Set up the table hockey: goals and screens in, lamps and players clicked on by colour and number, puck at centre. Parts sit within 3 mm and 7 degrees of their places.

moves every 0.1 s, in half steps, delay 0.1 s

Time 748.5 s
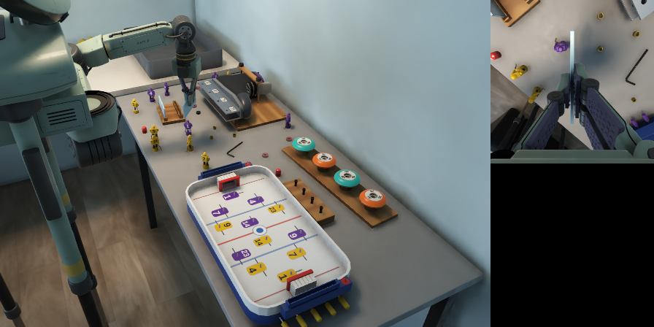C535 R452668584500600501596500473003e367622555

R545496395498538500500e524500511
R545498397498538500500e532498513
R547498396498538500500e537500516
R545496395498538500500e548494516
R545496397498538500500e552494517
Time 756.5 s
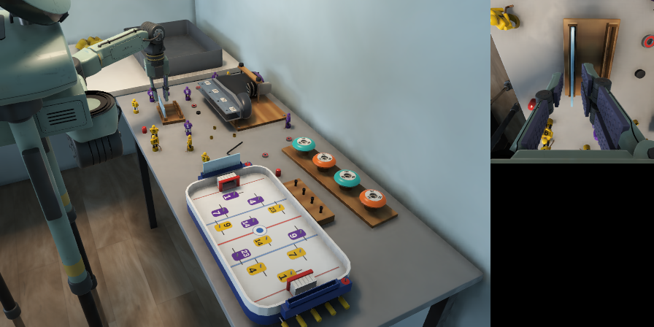C535 R418685628501600500594499533024e364632555

hold
R498514502
R497528503
R497538503
R500538502
R500530500
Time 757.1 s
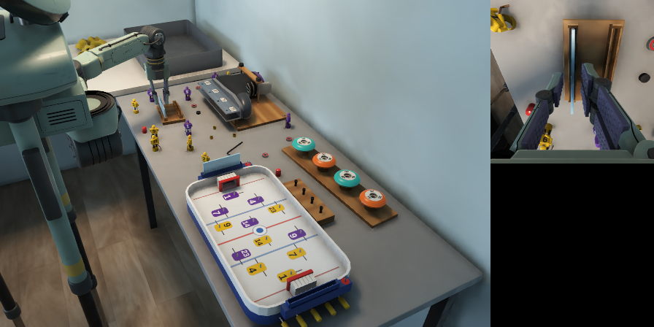C535 R417691628501600500594499533024e364636555

R500518500
R500508500
hold
hold
R500500500500500502476
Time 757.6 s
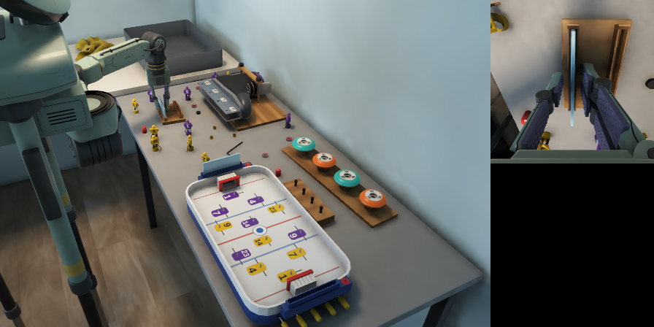C535 R417695628501600500594500533024e364638555

hold
hold
hold
hold
hold
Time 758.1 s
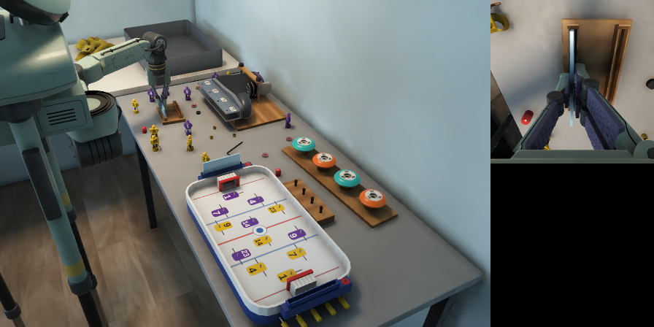C535 R417695628500600500594500533004e365637555

hold
hold
hold
hold
R500488500
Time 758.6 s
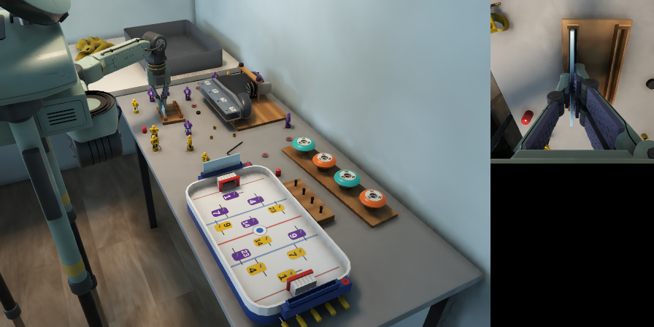C535 R417695628500600500594500533003e365637555

R500468500
R504442493e497466495
R510420480500498500500e492454490
R521412459500494500500e490450490
R534422436500490500500
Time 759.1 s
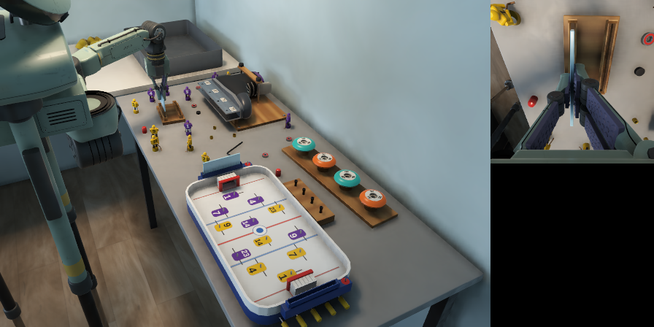C535 R418682626500600500594500534003e364631554

R542442417498484500500
R548460408498480500500e477480483
R552476403498478500500e483480486
R552488399498478500500e486486489
R555494395498476500500e491490492
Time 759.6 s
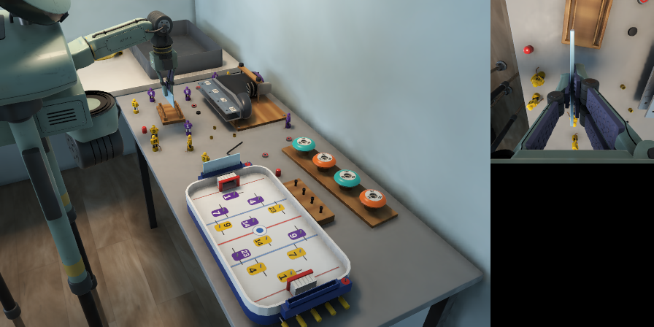C535 R430670603500600501588500548003e359624550

R555496395496476499500e497488495
R555496397498476500500e504484499
R555496397498478500500e510484502
R554496399498478498500e514482503
R555496397498478498500e519480506
